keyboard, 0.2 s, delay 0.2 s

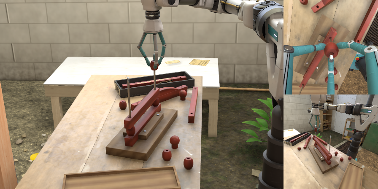R 30 628 1826, 0 100 0, 94 0 -35, 28, tips 0 -20 198, 19 11 199, -17 10 199. Base. Camera 1612, -1 39 92, 100 4 0

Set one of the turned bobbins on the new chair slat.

> f25 z11
